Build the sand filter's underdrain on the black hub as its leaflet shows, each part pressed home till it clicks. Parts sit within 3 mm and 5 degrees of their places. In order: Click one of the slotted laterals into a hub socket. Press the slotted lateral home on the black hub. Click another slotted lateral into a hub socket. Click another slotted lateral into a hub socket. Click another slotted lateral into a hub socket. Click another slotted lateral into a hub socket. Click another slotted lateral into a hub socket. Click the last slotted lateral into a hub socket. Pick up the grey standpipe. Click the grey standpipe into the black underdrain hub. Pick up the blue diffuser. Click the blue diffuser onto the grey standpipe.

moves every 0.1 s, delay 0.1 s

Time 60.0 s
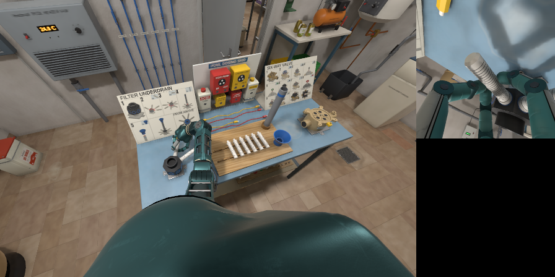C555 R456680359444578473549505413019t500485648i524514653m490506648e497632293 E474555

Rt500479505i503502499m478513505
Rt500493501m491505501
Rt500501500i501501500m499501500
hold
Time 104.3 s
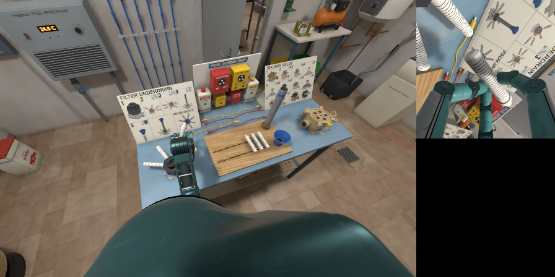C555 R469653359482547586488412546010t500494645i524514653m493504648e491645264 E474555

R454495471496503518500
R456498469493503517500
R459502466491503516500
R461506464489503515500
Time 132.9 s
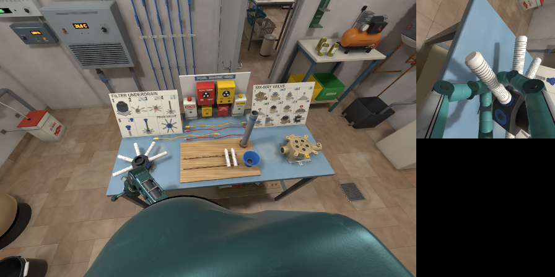C555 R400701319450574545505450587011t500494645i524514654m493504647e477643263 E474555

R503500510
R504499512t500509494i459477471m519489485
R504499513t500512492i456475467m522488482
R504499515t500515490i454473463m524486478
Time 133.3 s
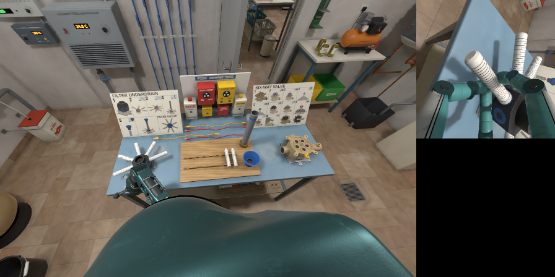C555 R401701322449574544503451587011t500494645i524514654m493504646e477643266 E474555

R504499515
R504499513
R502499509
R501499504
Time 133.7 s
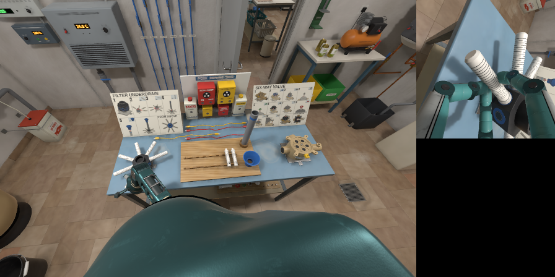C555 R401701323449574544503451587010t500495644i524514654m494504646e477643266 E474555

R500499500
R499499496
R499499496
hold
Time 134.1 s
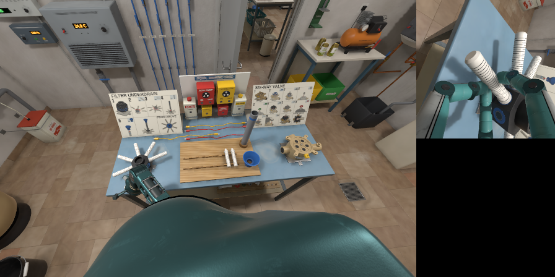C555 R400701320450574545504450587010t500495645i524514654m493504646e477643263 E474555

R499499496
hold
Rt500510493i462478475m519489484
R499499498t500504498i485492495m507496496
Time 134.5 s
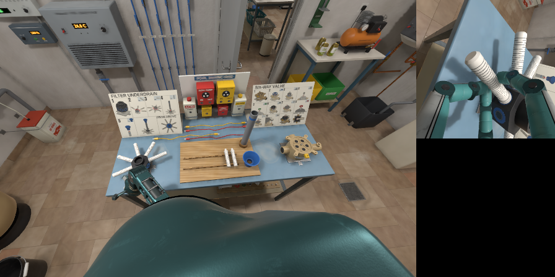C555 R400701320450574546505450586010t500495645i524514654m493504646e476643263 E474555

R500499500t500499500i500500501m499500500
R499499500t500499500i501500500
R498499501t500498500i501501499m498501500
R498499501t500498500i501501499m498501500
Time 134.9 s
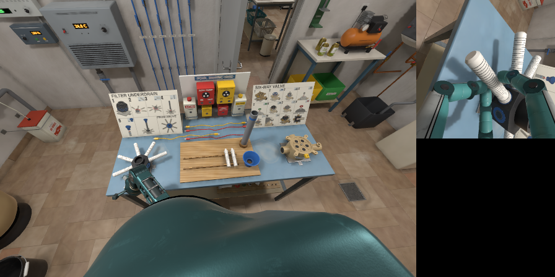C555 R400701321450574545505450586014t500493645i526515655m492505647e476643264 E474555

Rt500491502i503502499m493504501
Rt500481505i504502498m488507503
Rt500475507i501501498m487508504
Rt500479506i498499499m490506504
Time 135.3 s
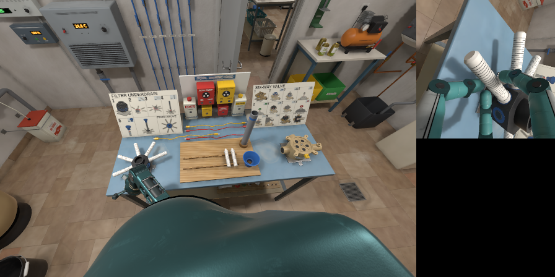C555 R400700321450574545505450587027t500484647i529516654m485508648e476643263 E474555

Rt500493503m494504503
R503495497t500501501
R508487493t500504500m498501501
R519483493501499498500
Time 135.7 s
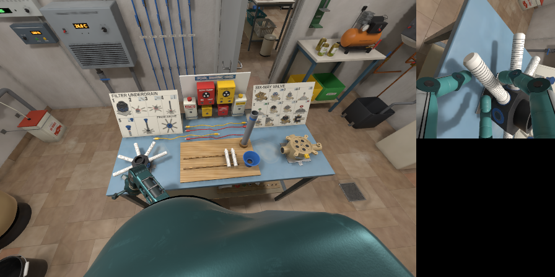C555 R400700320450574545505450587045t500467653i527516653m475514652e477643263 E474555

R532485498504497494500
R542490506507496491500
R548497512508496488500
R550501516508496487500
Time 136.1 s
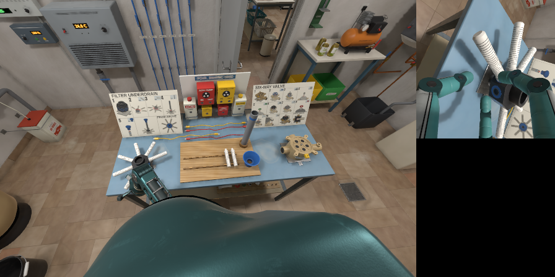C555 R412694320453575547498446584044t500470653i527515653m475515653e483646259 E474555

R551502517508495486500
R551501517508496486500
R551501516508496486500
R552500515507496486500
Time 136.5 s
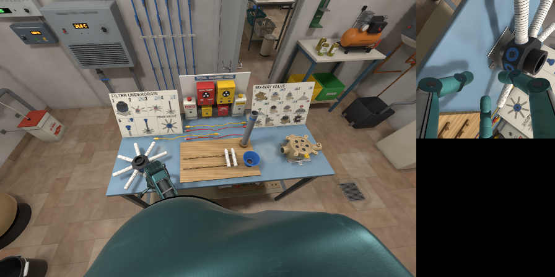C555 R433694326464577553481439577044t500470653i527515653m474515653e488647255 E474555

R552499514507497485500
R552498513506497485500
R552498513505497485500
R552498513504498484500
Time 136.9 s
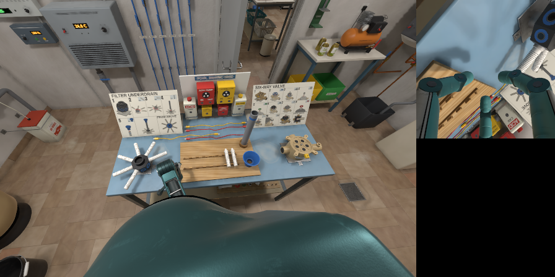C555 R455693332477578559465437569044t500470653i527515653m474515653e492647252 E474555

R551498514503498484500
R551497515502498483500
R551497517501499483500
R550498518499500483500
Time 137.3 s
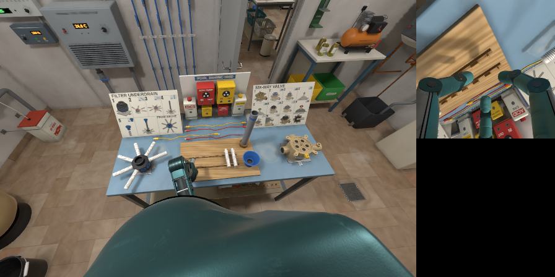C555 R480692339494579561447445565044t500470653i527515653m474515653e494647253 E474555

R550499518497500482500
R550499518495500482500
R548499517493501483500
R545500515491503483500
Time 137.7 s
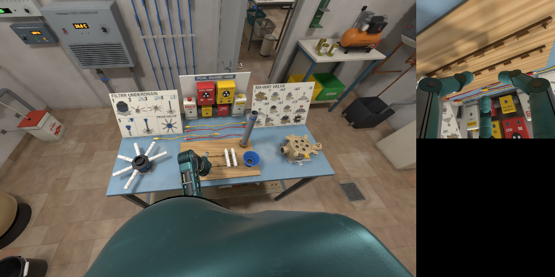C555 R499692345510581558436461566044t500470653i527515653m474515653e494647259 E474555

R543500513489504484500
R539501511489504485500
R535501510489504487500
R528504509491503490500
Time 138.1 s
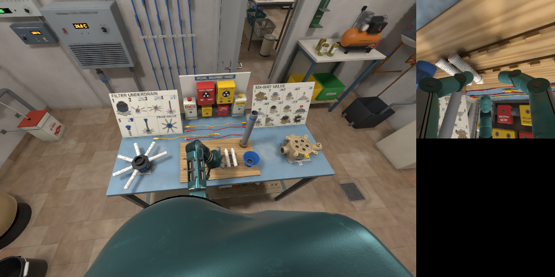C555 R519692350533584543434488574044t500470653i527515653m474515653e494642274 E474555

R521507508494502493500
R513509506497501496500
R507506504
hold
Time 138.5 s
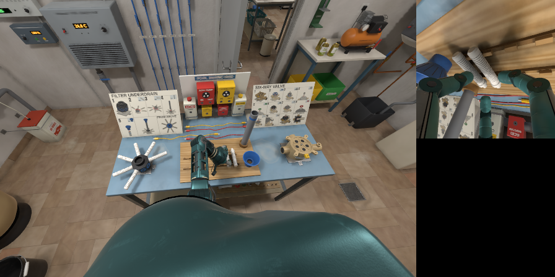C555 R527695352541584536435500576044t500470653i527515653m474515653e495640280 E474555

R500501500
hold
hold
hold
R503507503
